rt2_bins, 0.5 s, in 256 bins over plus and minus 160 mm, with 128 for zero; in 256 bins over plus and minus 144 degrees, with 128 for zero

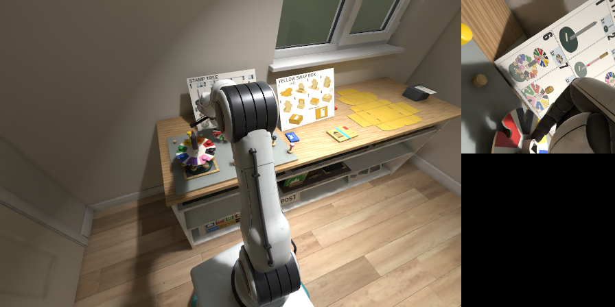R 736 -192 71, -6 -42 -91, 99 -15 0, 9, tips 20 44 177, 22 85 179, 9 62 98, -14 57 87, -30 56 79. Camera 15 120 688, 62 -31 -72, -44 -90 0

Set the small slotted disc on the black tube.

0 110 156 202 128 128 128 255 128 126 129 128 130 129 128 128 124 128 129 124 127 130 124
